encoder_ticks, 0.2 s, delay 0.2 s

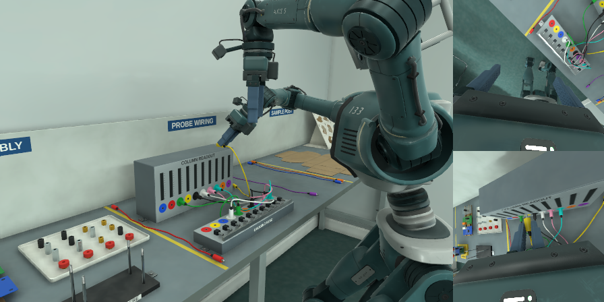R joints 102 42 -90 119 -117 82 -72, 507 -125 241, 64 4 -77, -35 -87 -34, 12. L joints 151 44 -119 105 134 -97 53, 362 206 377, 0 0 -100, 0 -100 0, 110. Torso joints 357. Base. Camera 288 905 450, 19 -96 -22, -98 -20 1
3207,2525,1024,3403,716,2980,1225,12,3767,2550,699,3244,3569,939,2649,110,357,0,0,2048

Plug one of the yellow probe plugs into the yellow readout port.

3128,2284,928,3164,659,3006,1240,0,3766,2551,698,3245,3569,940,2649,110,357,0,0,2048
